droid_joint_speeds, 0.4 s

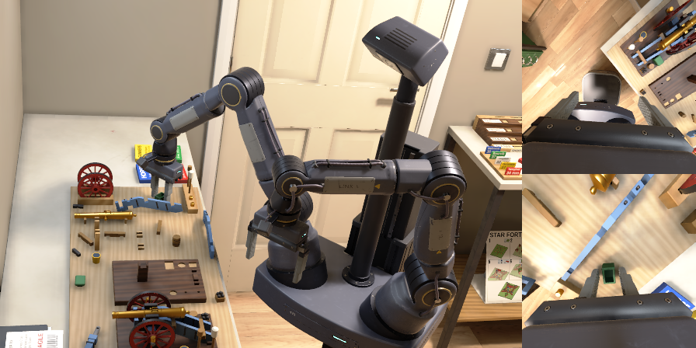R joints 80 13 -11 99 3 48 -93, 62 -616 29, 0 0 -100, 0 -100 0, 36. L joints -49 31 0 78 -13 86 51, 371 -65 251, 0 0 -100, 0 -100 0, 110. Torso joints 477. Base. Camera 1512 482 1208, -76 -41 -50, -54 83 14

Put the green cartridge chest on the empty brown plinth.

[0.00, 0.00, 0.00, 0.00, 0.00, 0.00, 0.00, 1.00, 0.00, 0.00, 0.00, 0.00, 0.00, 0.00, 0.00, 0.00, 0.000, 0.000, 0.000, 0.000]
